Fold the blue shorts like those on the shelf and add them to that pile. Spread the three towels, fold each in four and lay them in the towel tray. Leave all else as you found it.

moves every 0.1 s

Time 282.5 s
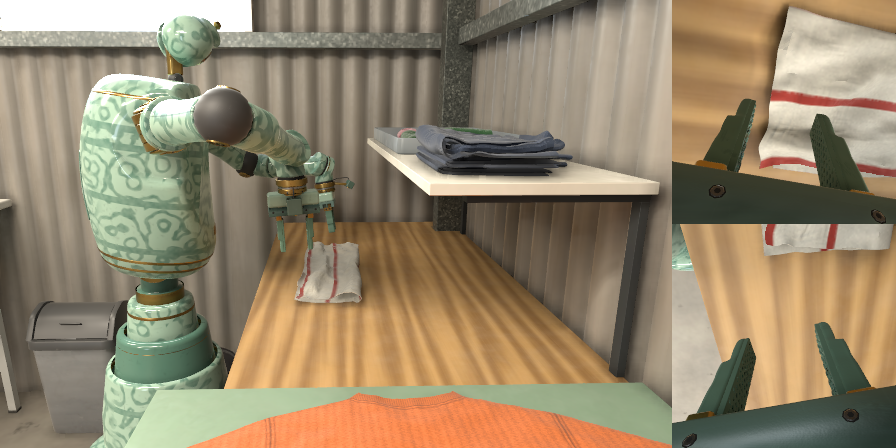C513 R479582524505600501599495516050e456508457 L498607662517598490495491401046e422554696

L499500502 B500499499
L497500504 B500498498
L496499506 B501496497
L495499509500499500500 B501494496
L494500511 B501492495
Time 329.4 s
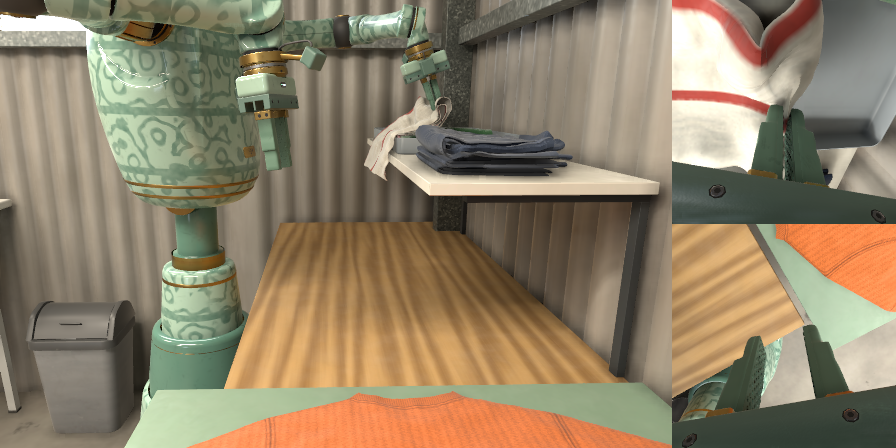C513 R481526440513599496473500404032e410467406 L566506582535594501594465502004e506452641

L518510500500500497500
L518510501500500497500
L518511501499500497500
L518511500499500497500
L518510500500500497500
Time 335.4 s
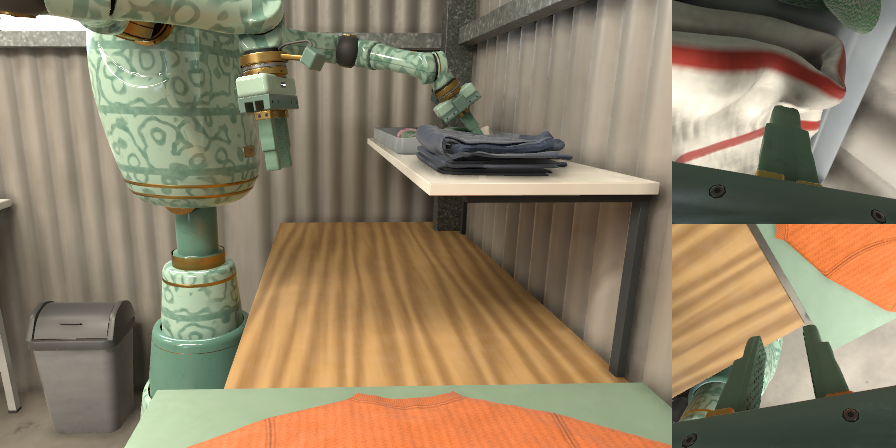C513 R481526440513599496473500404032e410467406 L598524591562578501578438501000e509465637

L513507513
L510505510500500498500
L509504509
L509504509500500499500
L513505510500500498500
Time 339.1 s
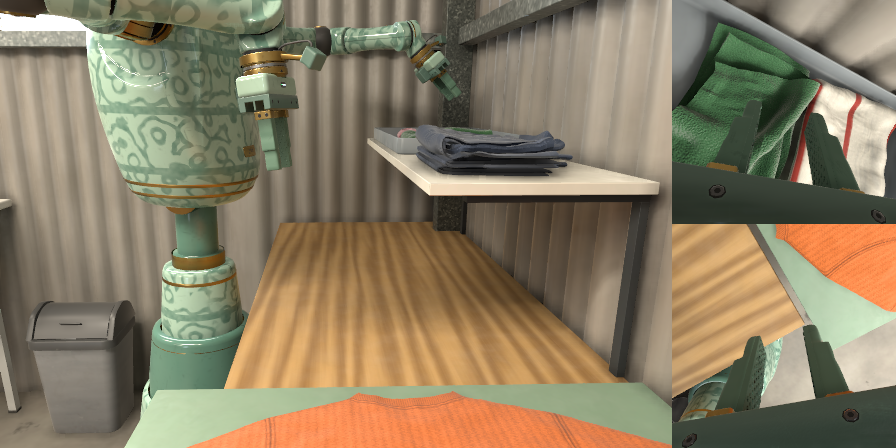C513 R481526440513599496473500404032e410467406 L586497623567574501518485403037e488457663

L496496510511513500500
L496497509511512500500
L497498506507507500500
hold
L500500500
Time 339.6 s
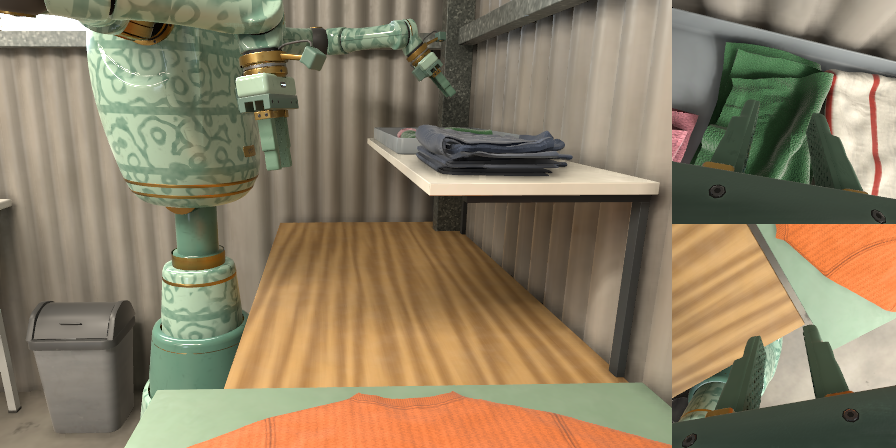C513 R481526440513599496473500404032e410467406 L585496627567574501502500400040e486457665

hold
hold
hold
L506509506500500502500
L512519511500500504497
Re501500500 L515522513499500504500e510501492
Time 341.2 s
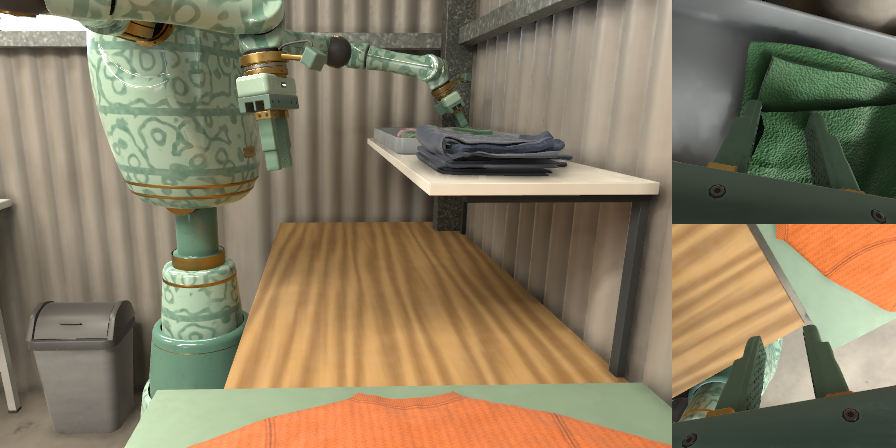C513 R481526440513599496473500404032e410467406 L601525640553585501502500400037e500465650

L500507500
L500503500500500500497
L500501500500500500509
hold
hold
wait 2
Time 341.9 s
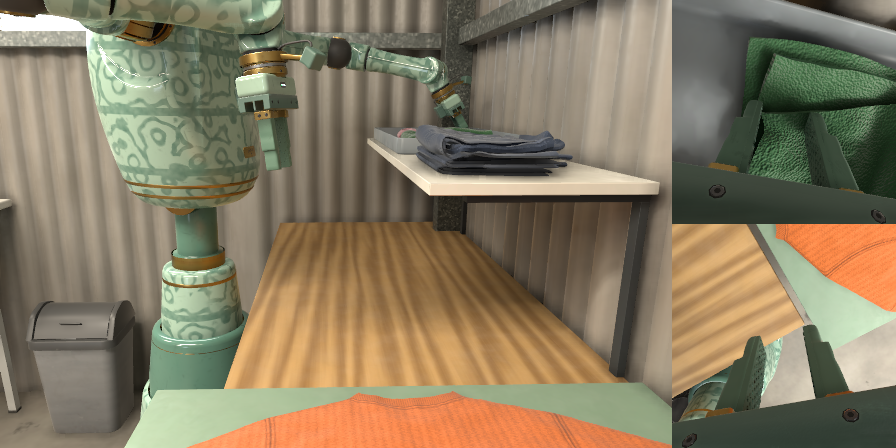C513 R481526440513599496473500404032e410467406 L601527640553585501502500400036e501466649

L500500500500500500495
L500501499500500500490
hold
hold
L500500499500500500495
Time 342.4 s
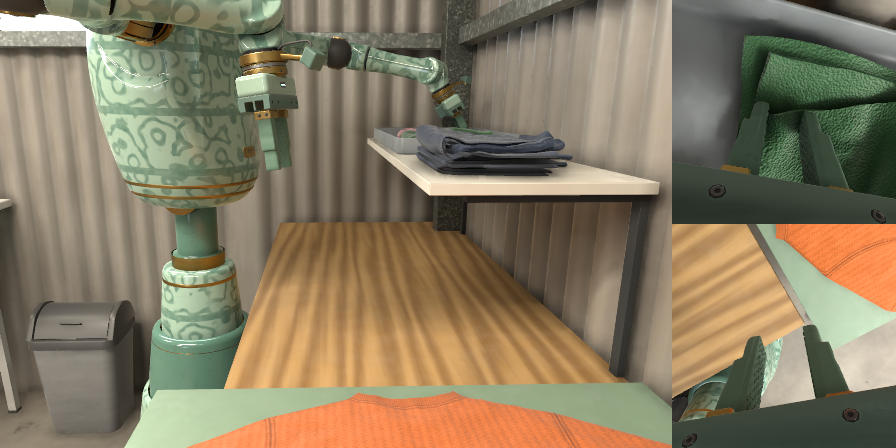C513 R481526440513599496473500404032e410467406 L601527640553585501502500400026e501466649

hold
hold
L500500500500500500495
hold
L500500499501500500494
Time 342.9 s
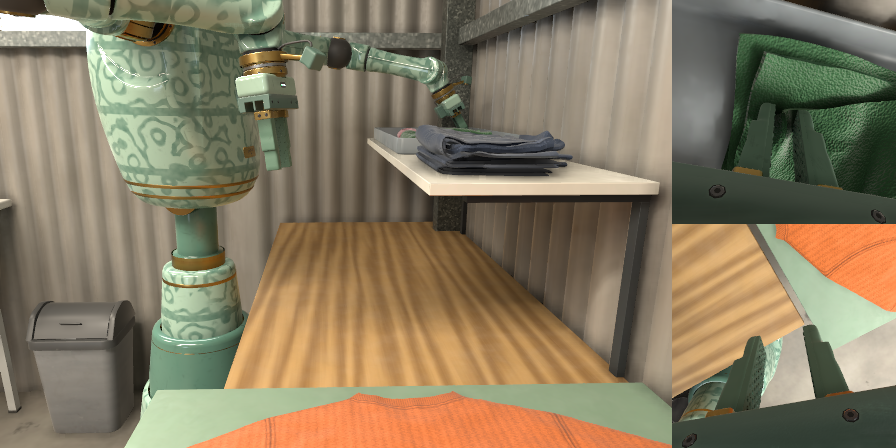C513 R481526440513599496473500404032e410467406 L601527640553585501502499400016e501466649

hold
hold
hold
L499501499499500500495
L499501499499500500495
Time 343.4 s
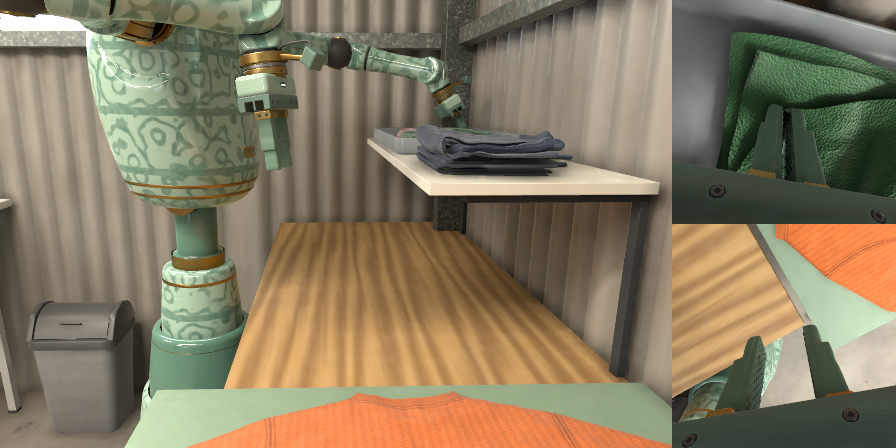C513 R481526440513599496473500404032e410467406 L601527639553585501502500400005e501466649

L500500500
L500500500
hold
L500500500500500500490
hold
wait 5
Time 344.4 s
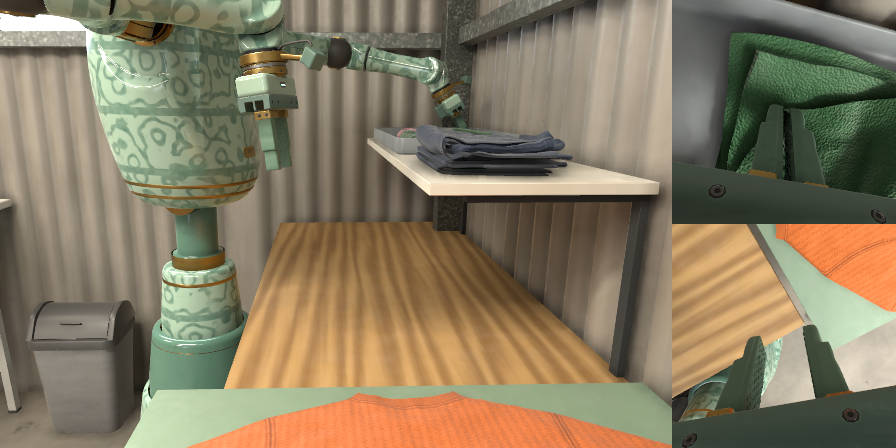C513 R481526440513599496473500404032e410467406 L601527639553585501502500400004e501466649

L501496500500500498500
L502491500500500496500
L503488501500500495500
L505488501500500494500
L504493500500500496500
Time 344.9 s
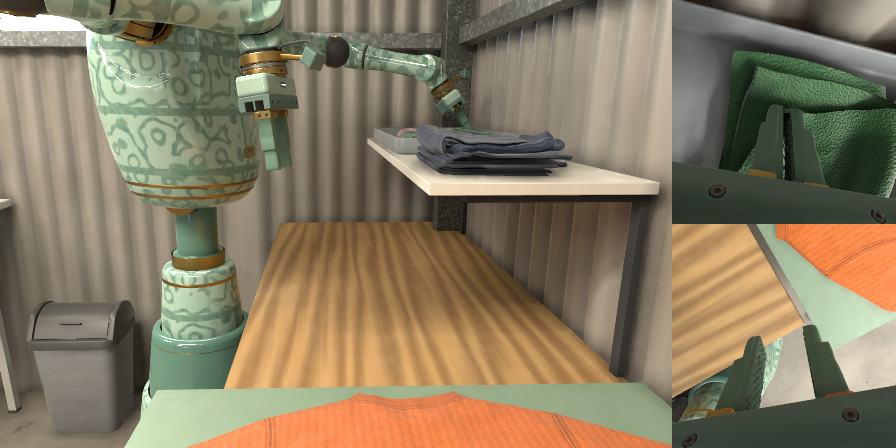C513 R481526440513599496473500404032e410467406 L603522639560580501502500400004e499465651

hold
hold
hold
L503499502500500497500e501498500
L507499504500500495500
L509499504500500494500
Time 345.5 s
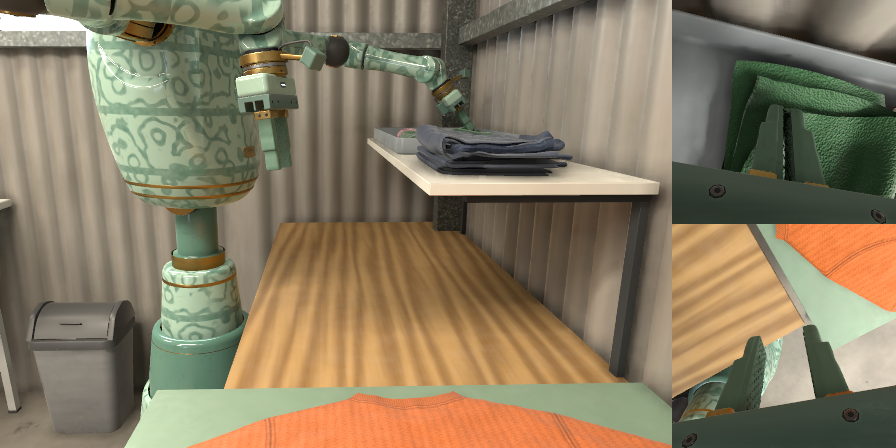C513 R481526440513599496473500404032e410467406 L604522640563578501502500400004e499464651

L510499504500500494500
L509499504500500495500
L508501504500500495500
L508502503500500495500
L508501504500500495500
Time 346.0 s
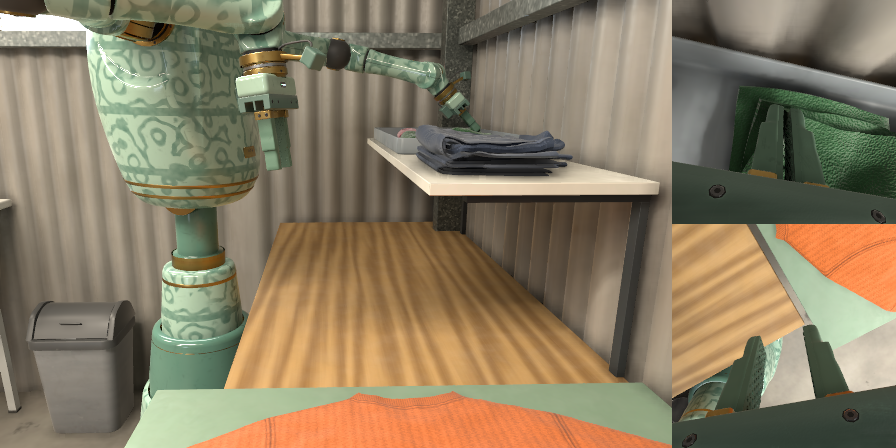C513 R481526440513599496473500404032e410467406 L609522642570572501502500400004e500467650

L508503504500499494500
L509504504500499494500
L506503503500500496500
hold
hold
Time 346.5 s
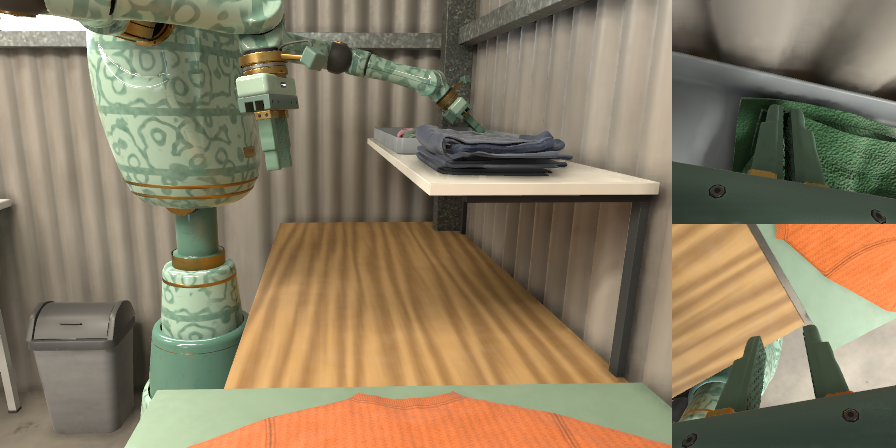C513 R481526440513599496473500404032e410467406 L613524644575566501502500400004e501469649

L499499500
hold
L500502500
L501504501500500500512
L501503503
L500502505500500500521
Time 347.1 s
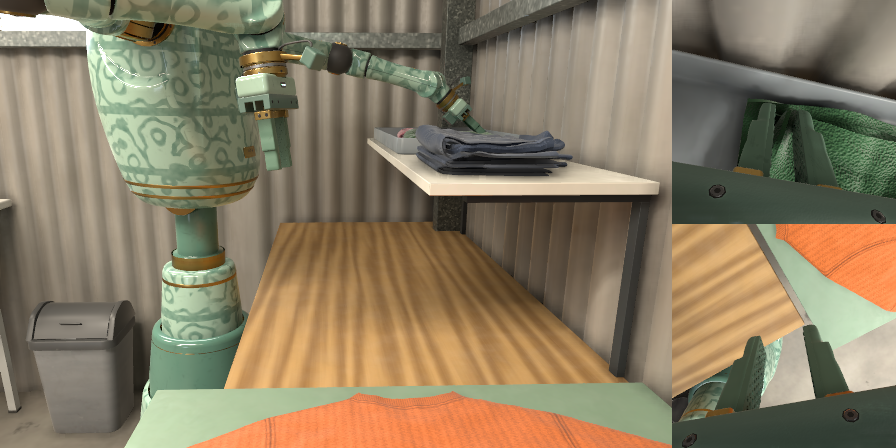C513 R481526440513599496473500404032e410467406 L613525644575566501502500400029e501470648

L499501507
L499500509500500500506
L500500512
L500499514
L499498516500500499500
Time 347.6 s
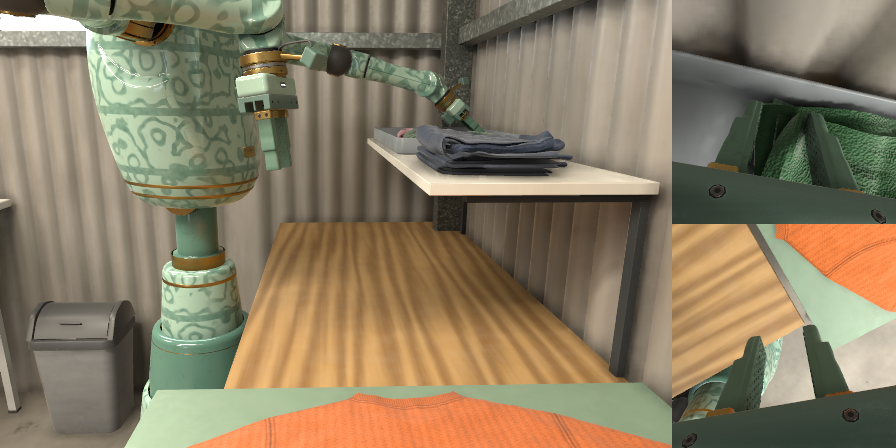C513 R481526440513599496473500404032e410467406 L613525650575566501502500400036e501471649

L498497517500500498500
L496492511
L494487506500500499504
L492484503
L491483502
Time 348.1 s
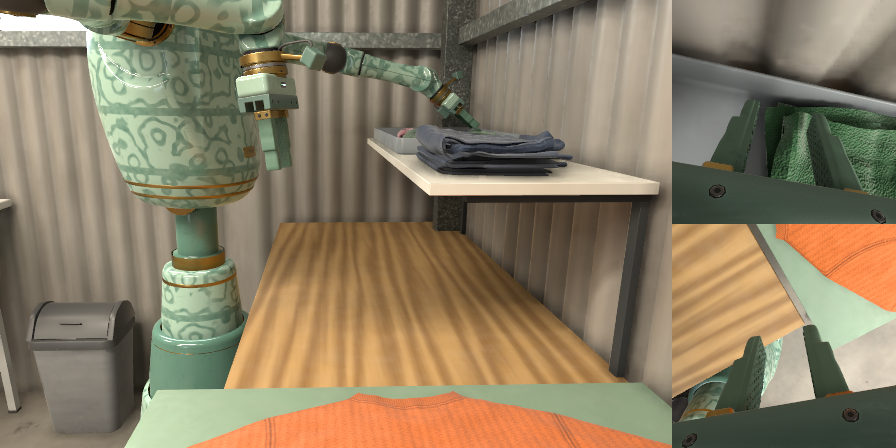C513 R481526440513599496473500404032e410467406 L610519655577564501502500400040e497469654

L486481500500500502500
L480480499500500503503e483484518
L477479500500500503500
L476479500500500503500
L476480499500500503500
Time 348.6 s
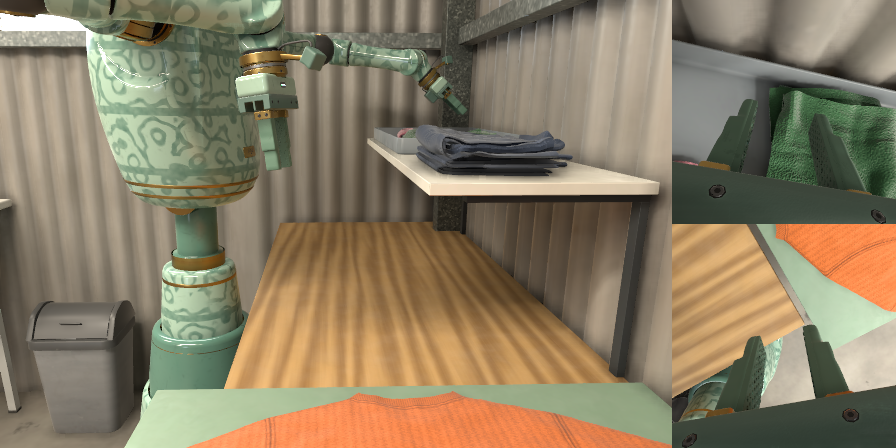C513 R481526440513599496473500404032e410467406 L599508655574567502502500400043e488462663

L479481499500500503500
L487488500
L495496500
hold
hold
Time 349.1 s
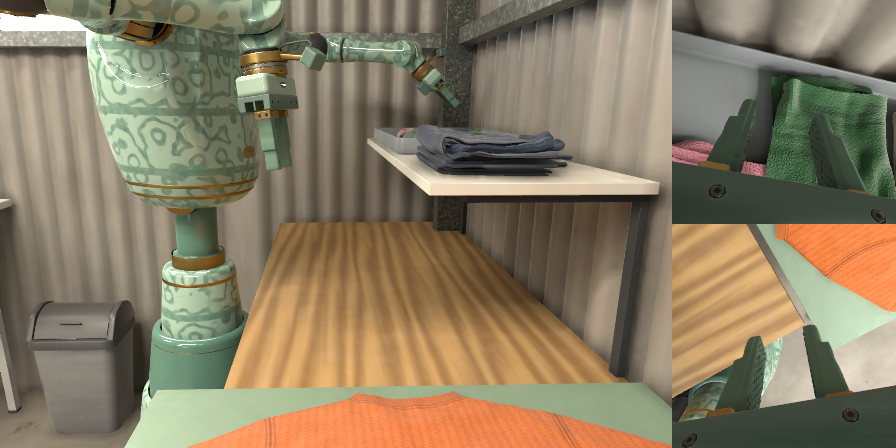C513 R481526440513599496473500404032e410467406 L594504655572569502502500400043e483460667

L486493501500501501503
L470487503500501502505
L464485504500500502500
L465485503
L466486503500500502500
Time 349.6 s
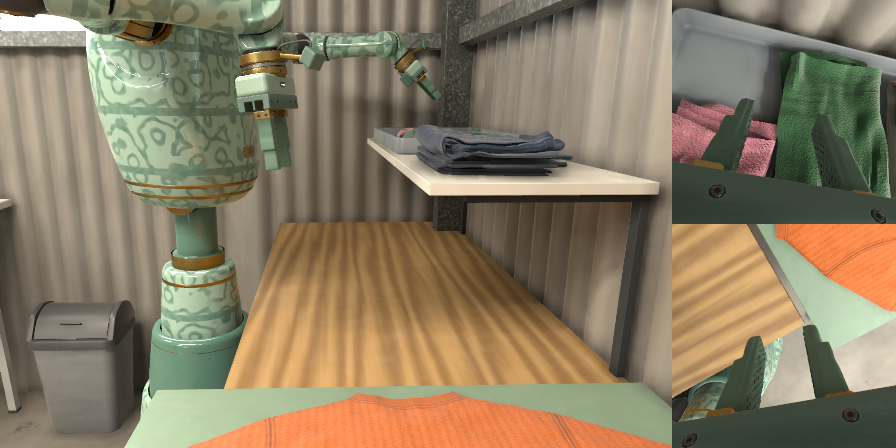C513 R481526440513599496473500404032e410467406 L578497656571571502502500400048e471460673

L466487503500500502503
L464490502500500503500
L462492502500501503500
L461492502500501504500
L461493501499500504504e472506505
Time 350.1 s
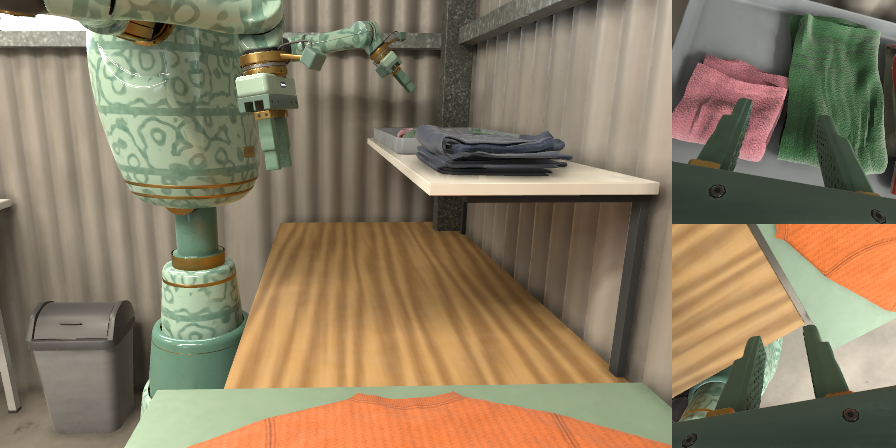C513 R481526440513599496473500404032e410467406 L558492657567574501502500400056e455462679

L462493501499500503500e472507504
L465494501500500503500e474507503
L478496501
hold
L499500500
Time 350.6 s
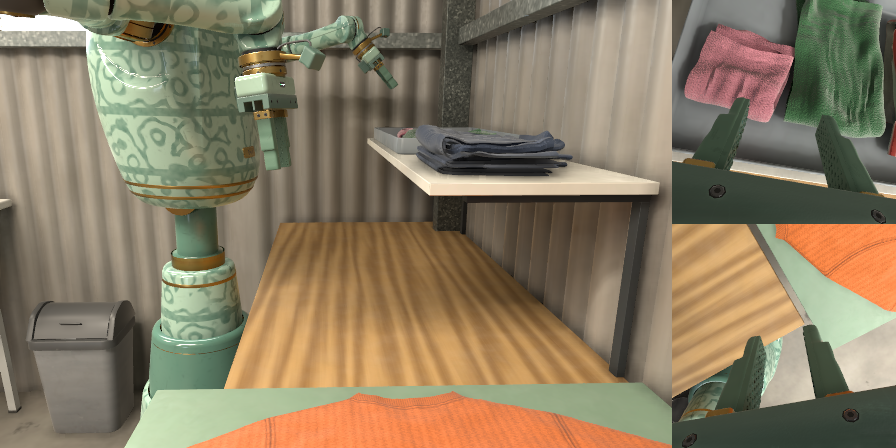C513 R481526440513599496473500404032e410467406 L547490658565576501502500400055e444465680

hold
L500500501499499501500
L501502503496495503500
L502503506493490504500
L503504507491487505500
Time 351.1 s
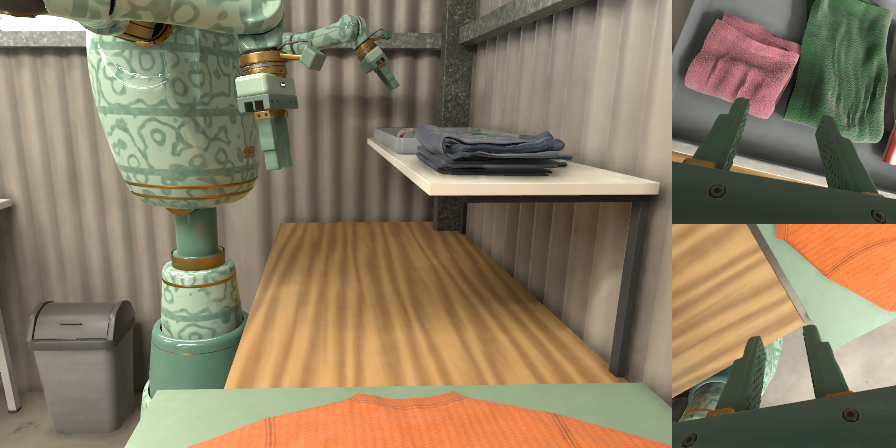C513 R481526440513599496473500404032e410467406 L547491660561579502513492401055e446464680

L503505507491486506500
L502505507491486506500
L502504506491486505500
L502504506491487505500
L503504507491487505503
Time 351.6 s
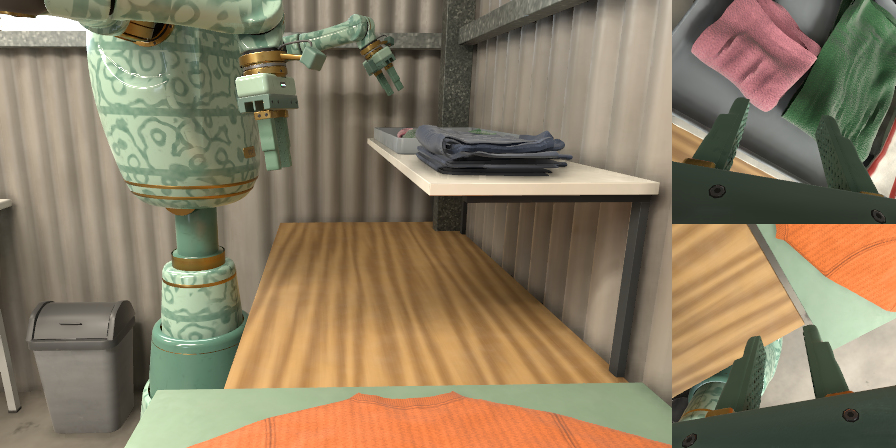C513 R481526440513599496473500404032e410467406 L549494663552585502539478411055e450462679

L503504507491486505500
L502504506491486505500
L502504506492487505500
L503504506492487505500
L503507507492486506500
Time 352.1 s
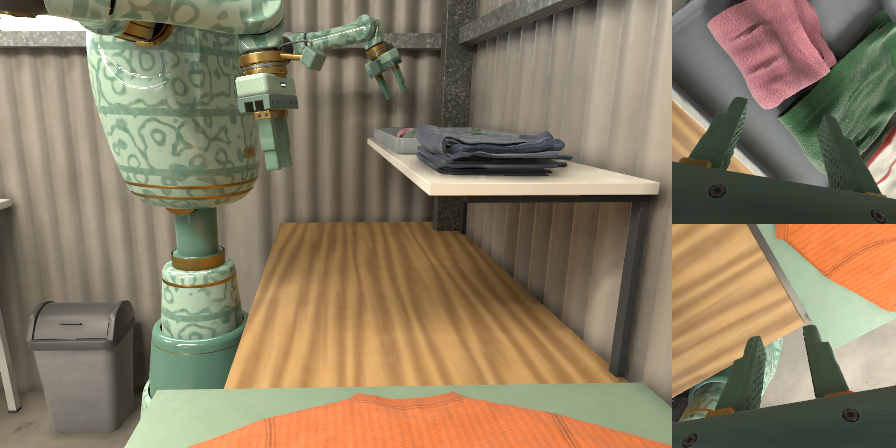C513 R481526440513599496473500404032e410467406 L550497667544590499563469429058e455461679

L503510507494485506500
L503511508495484506500
L503511507495485506503
L503511507495485506500
L503510507495485506500
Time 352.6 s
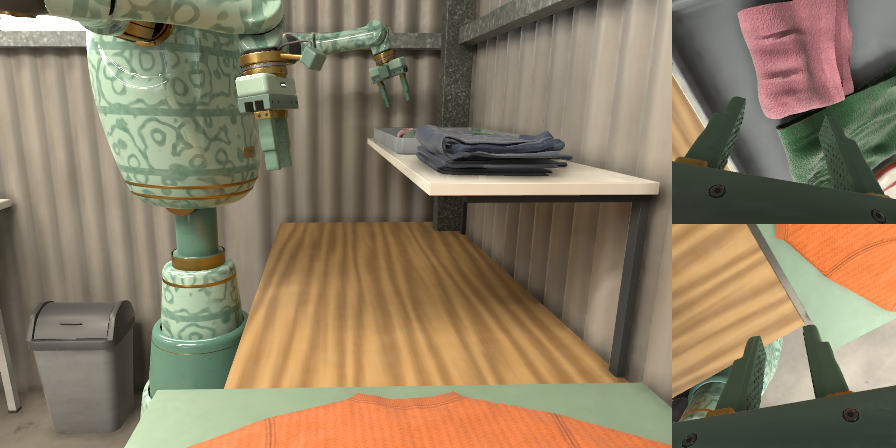C513 R481526440513599496473500404032e410467406 L552503671533595501584471454061e461461677

L503510508495485506500
L503511507495485506500
L503511507495484506500
L503511507495485506500
L503516505497488505500
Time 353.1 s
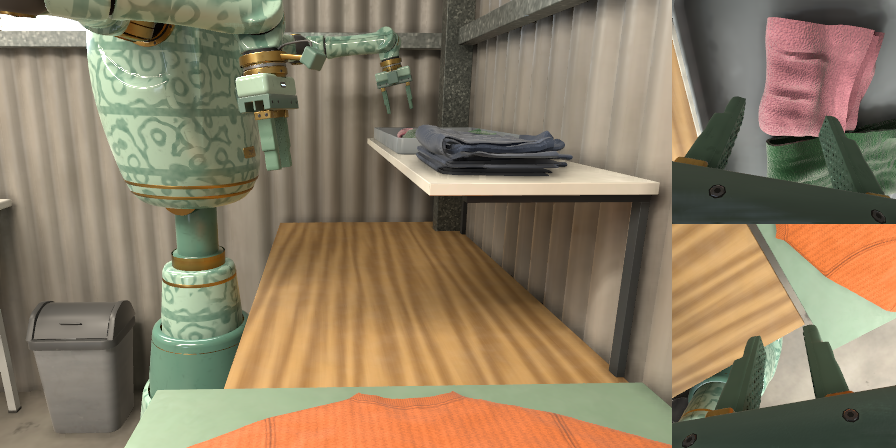C513 R481526440513599496473500404032e410467406 L554509675522598499596478483061e469461674

L502521503498491505500
L501523503499492505500
L501523503499493504500e509501497
L501520502500496502500e506499498
L501517500
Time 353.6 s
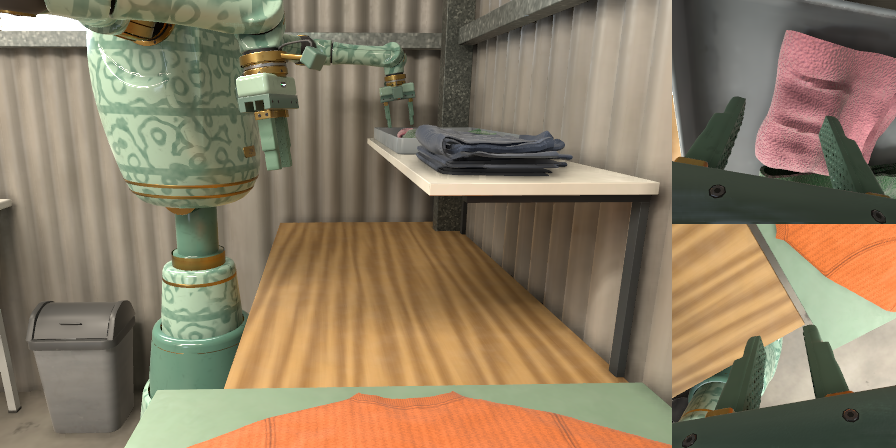C513 R481526440513599496473500404032e410467406 L555521676515599499599485495061e474462672

L501516500500500500500
L501517500
L501516500
L501515500
L500509500
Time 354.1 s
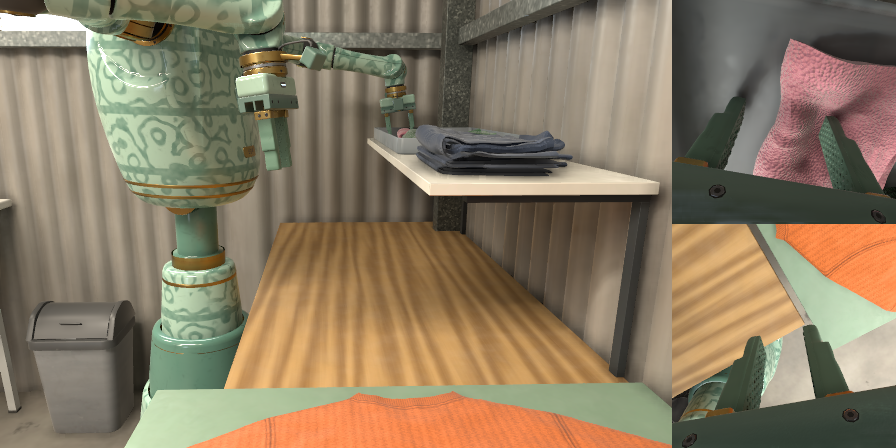C513 R481526440513599496473500404032e410467406 L555530676515599499599485495061e475463671

L500503500
hold
hold
L502502500500500500494
L503501500500500499488
L504501500500500498500
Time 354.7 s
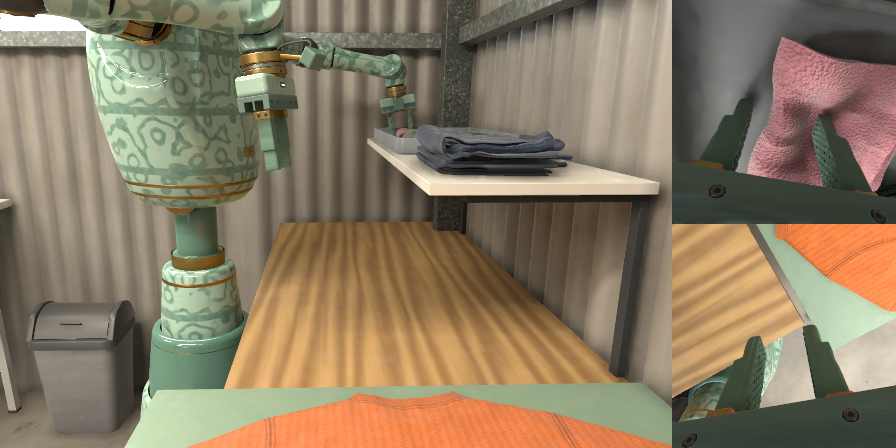C513 R481526440513599496473500404032e410467406 L556530676517599499598483495050e475463671

L503502500500500498493
L504502500500500498500
L503502500500500498494
L504502500500500498500
L504502500500500497493
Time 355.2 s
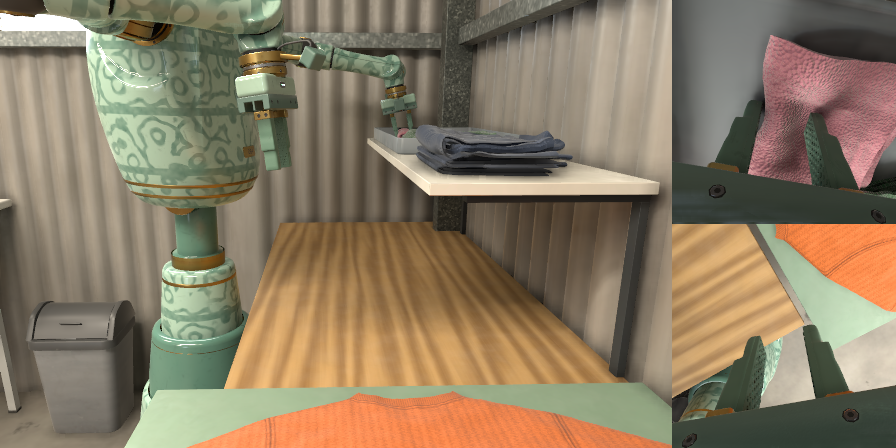C513 R481526440513599496473500404032e410467406 L558530676523597499597477495030e475463672

L504501500499500496500
L503501500499501495493
L503502500500500494500
L504502500500500493490
L504502500499500492490
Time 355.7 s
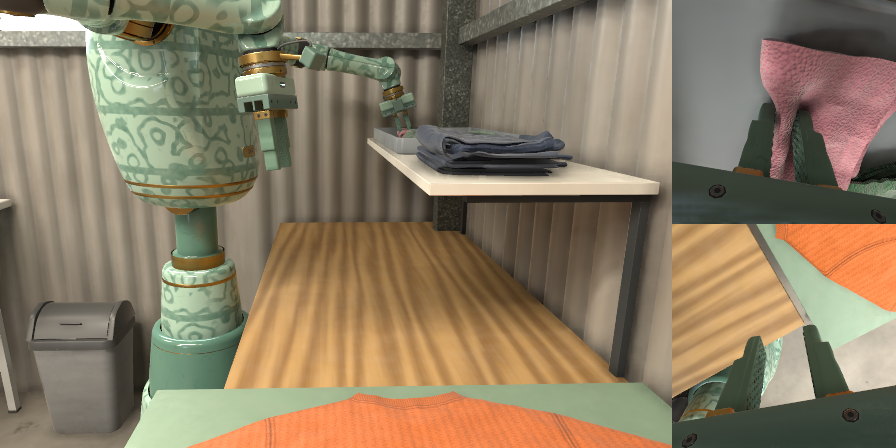C513 R480526440513599496473500404032e410467406 L560529676534594498594466495016e471463673

L504502500499500491492
L502502500500500494492
L501502500500500498494
L501503500500500500494
L501503500500500500495
L500503500
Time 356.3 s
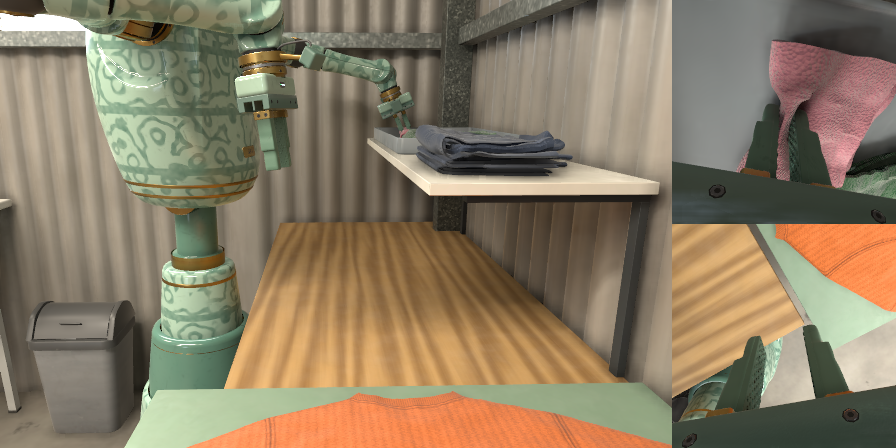C513 R480526440513599496473500404032e410467406 L561529676541591498591459496010e467463675

hold
hold
hold
L501497500500501503500
L501491500500501505500
L502488500500500505500
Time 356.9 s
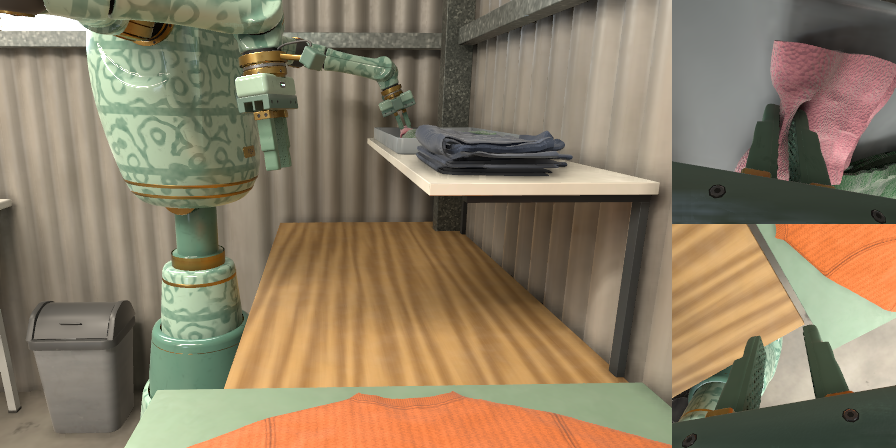C513 R481526440513599496473500404032e410467406 L561527676538593498592462495009e469463674

L502485500500500505500
L502480500501500506500
L504476500501499508500
L505475500501499509500
L505475500501499509500
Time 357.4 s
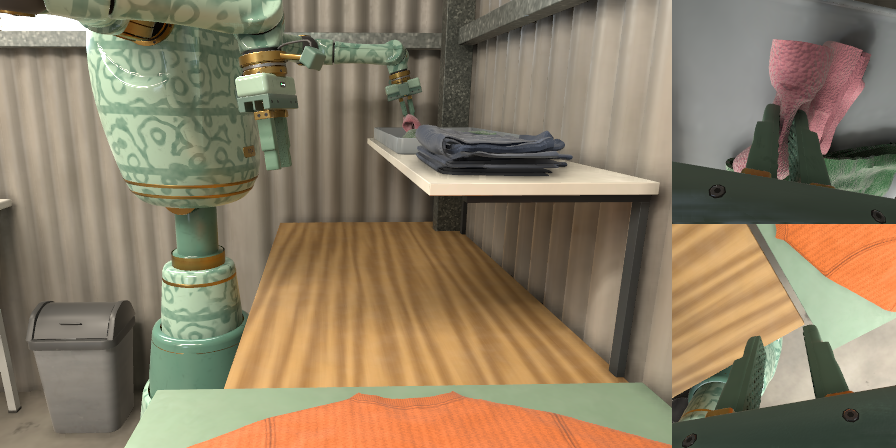C513 R481526440513599496473500404032e410467406 L563518676527596499596473496009e476461671

L503477500500499507500
L501479500500499506500
L501480500501498505500
L502481500501498505500
L502482500500499505500
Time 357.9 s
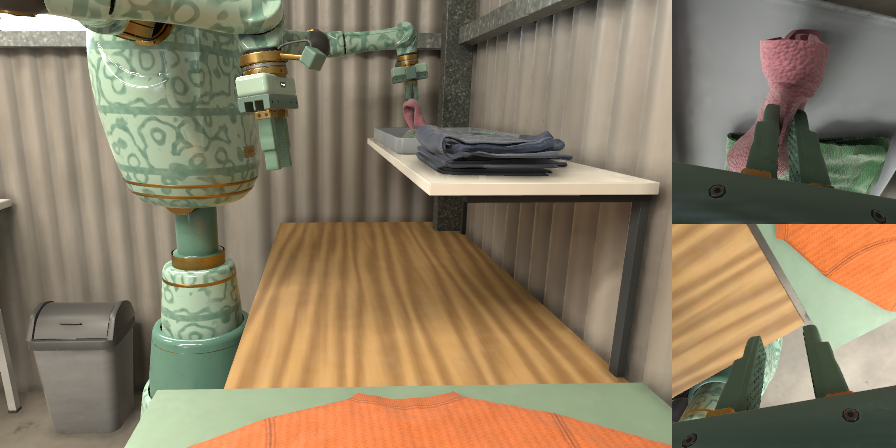C513 R481526440513599496473500404032e410467406 L564505676515599500599485499009e485458665

Re501500500 L501481500500499505500e512488489
L497478500501498504500
L493475500500498503500
L491475500500499504500
L491477500500499504500
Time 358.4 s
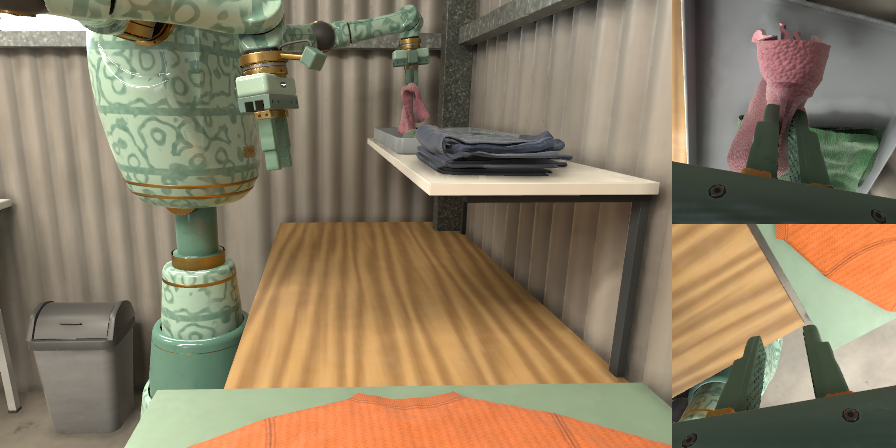C513 R481526440513599496473500404032e410467406 L563494676508600500600492501009e488452662

L495486500
L499495500
hold
hold
L499500500500500501500
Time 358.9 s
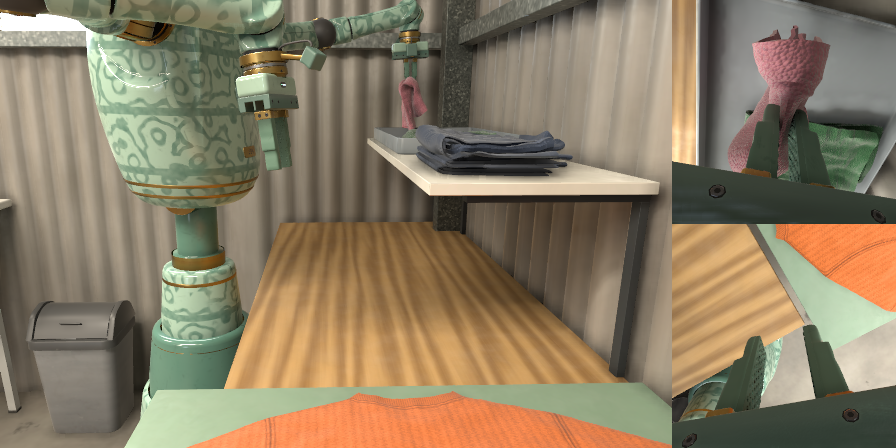C513 R481526440513599496473500404032e410467406 L561489676506600500600494502009e489451661

hold
hold
hold
hold
hold
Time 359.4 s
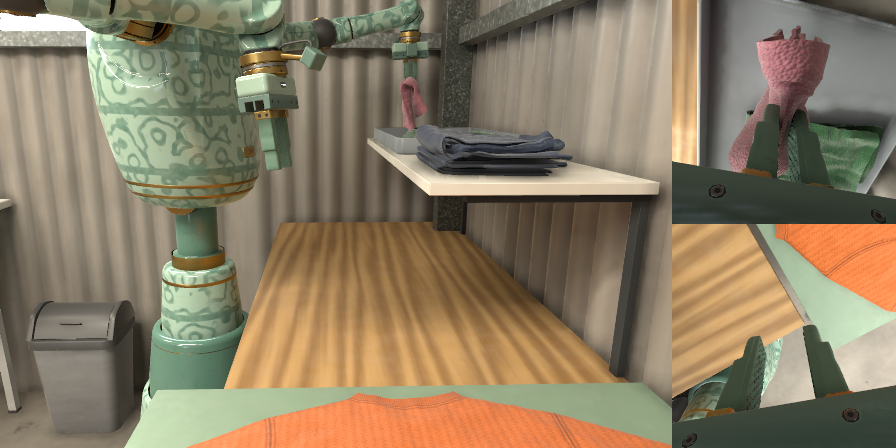C513 R481526440513599496473500404032e410467406 L561489676505600500600495502009e489451661

hold
hold
hold
hold
hold
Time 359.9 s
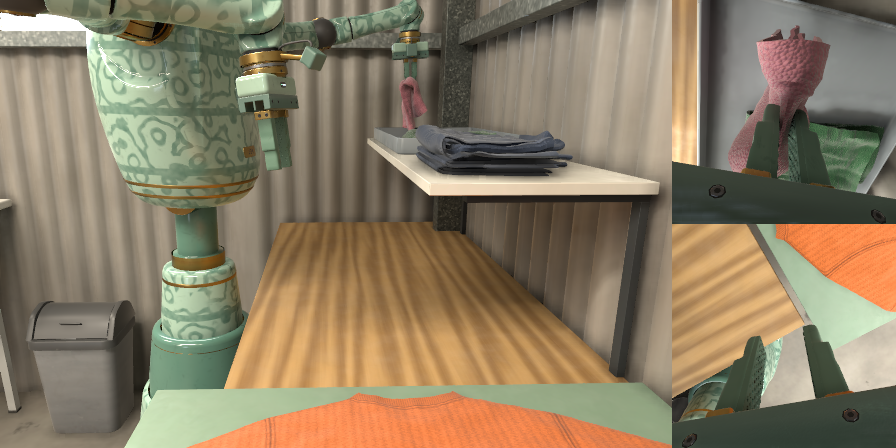C513 R481526440513599496473500404032e410467406 L561489676505600500600495502009e489451661

hold
hold
hold
hold
hold
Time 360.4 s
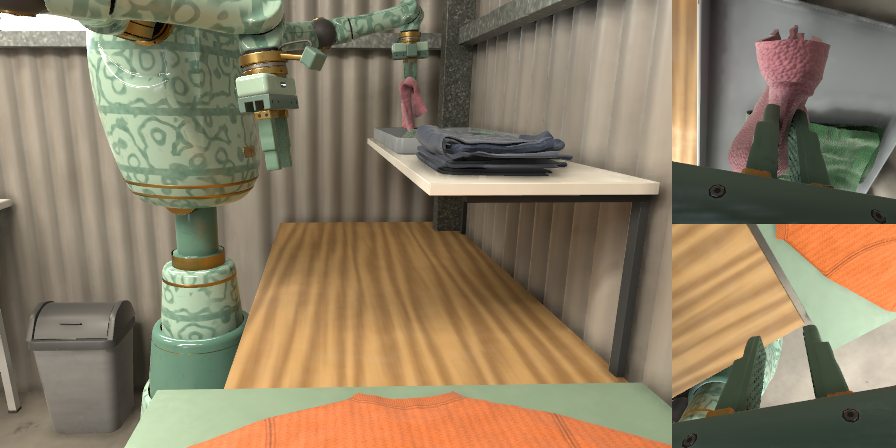C513 R481526440513599496473500404032e410467406 L561489676505600500600495502009e489451661

hold
hold
hold
hold
hold
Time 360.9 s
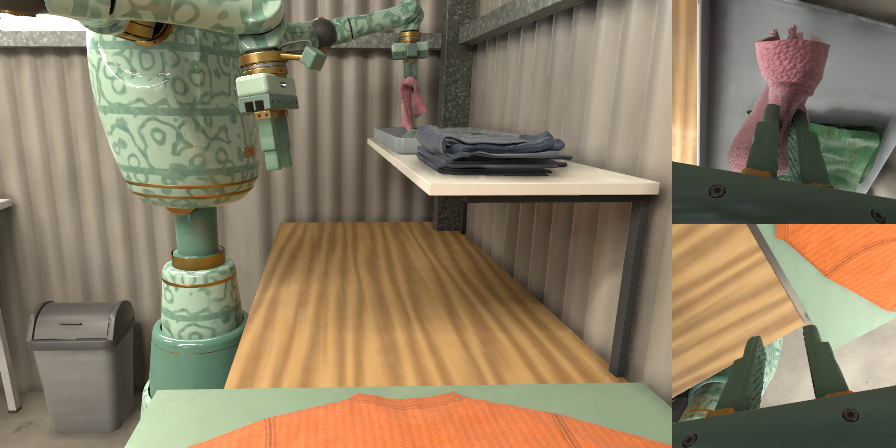C513 R481526440513599496473500404032e410467406 L561489676505600500600495502009e489451661

hold
hold
hold
hold
hold
